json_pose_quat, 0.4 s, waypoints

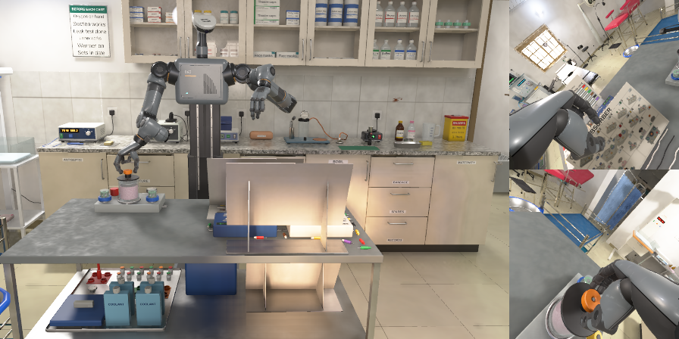R 573 -296 184, 1 0 -100, 14 -99 0, 45, tips 17 15 124, 26 76 125, 6 77 125, -13 40 64. L 520 286 431, 1 0 -100, -95 30 -1, 12, tips 17 -27 123, 25 -66 125, 6 -44 75, -13 -40 67. Base. Camera 2462 218 656, -97 3 -24, 3 100 2
{"right": {"position": [0.573, -0.296, 0.184], "rotation": [0.002, -0.998, -0.070, -0.003], "gripper": 0.045, "thumb": [0.017, 0.015, 0.124], "index": [0.026, 0.076, 0.125], "middle": [0.006, 0.077, 0.125], "ring": [-0.013, 0.040, 0.064]}, "left": {"position": [0.520, 0.286, 0.431], "rotation": [0.003, -0.592, 0.806, -0.001], "gripper": 0.012, "thumb": [0.017, -0.027, 0.123], "index": [0.025, -0.066, 0.125], "middle": [0.006, -0.044, 0.075], "ring": [-0.013, -0.040, 0.067]}, "base": [0.000, 0.000, 0.000]}

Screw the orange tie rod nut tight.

{"right": {"position": [0.573, -0.295, 0.184], "rotation": [0.002, -0.919, -0.394, -0.001], "thumb": [0.016, 0.017, 0.124], "index": [0.026, 0.077, 0.125], "middle": [0.006, 0.078, 0.125], "ring": [-0.013, 0.040, 0.066]}, "left": {"position": [0.520, 0.286, 0.432], "rotation": [0.005, -0.590, 0.808, 0.002], "gripper": 0.013, "middle": [0.006, -0.043, 0.073], "ring": [-0.013, -0.040, 0.066]}}
